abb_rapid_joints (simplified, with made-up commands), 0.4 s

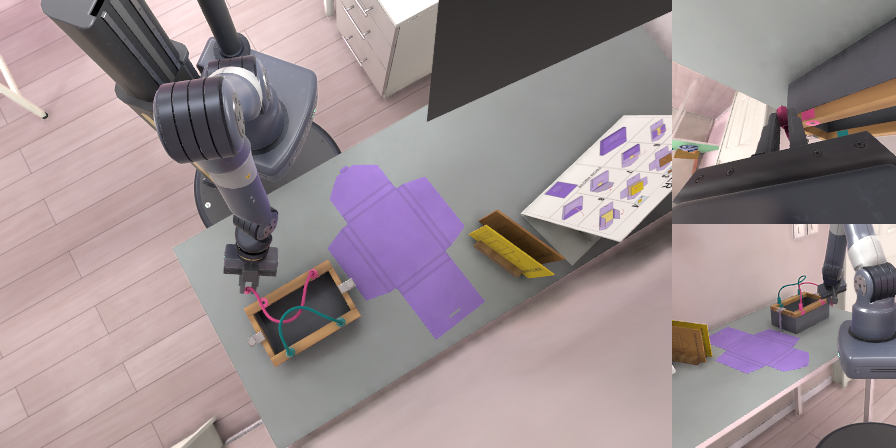R joints 61 38 127 -136 25 140, 189 -365 102, 1 -61 -79, 93 30 -23, 14. Torso joints 496. Camera 396 -321 1142, -7 16 -99, 94 35 -1
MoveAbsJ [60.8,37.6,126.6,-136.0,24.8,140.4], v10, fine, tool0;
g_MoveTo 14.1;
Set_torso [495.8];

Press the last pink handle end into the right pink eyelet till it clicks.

MoveAbsJ [60.8,27.8,122.3,-88.6,14.8,105.2], v500, fine, tool0;
g_MoveTo 0.0;
